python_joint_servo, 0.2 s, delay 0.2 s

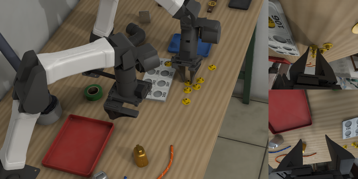R joints 50 30 70 81 87 50, 269 9 107, -5 1 -100, 1 100 1, 75. L joints -2 20 105 54 60 -89, 407 264 16, 2 -49 -87, 100 4 0, 25. Camera 763 -757 1083, -34 62 -71, 92 37 -12
right.servo_j([0.865, 0.526, 1.222, 1.415, 1.526, 0.870])
right.gripper.move(0.075)
left.servo_j([-0.029, 0.352, 1.838, 0.945, 1.053, -1.558])
left.gripper.move(0.025)

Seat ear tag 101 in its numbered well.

left.servo_j([-0.029, 0.352, 1.838, 0.944, 1.052, -1.558])
left.gripper.move(0.000)
